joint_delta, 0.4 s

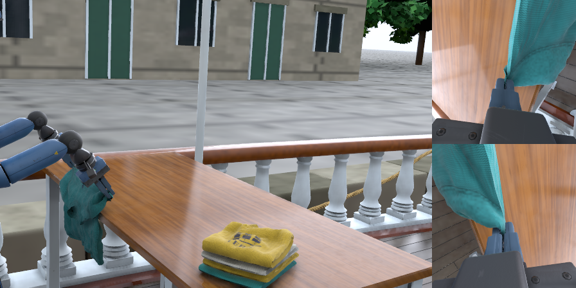R joints 1 -12 126 0 -78 -90, 474 -220 80, 59 0 -81, 81 -1 59, 6. L joints 0 -12 125 1 -78 -91, 479 213 80, 59 -1 -81, -81 1 -59, 2. Torso joints 666. Base. Camera -161 -1855 612, 53 82 -20, 85 -53 6

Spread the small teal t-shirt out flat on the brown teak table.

R500499500499500500501 L499500500497500501498 B569500499
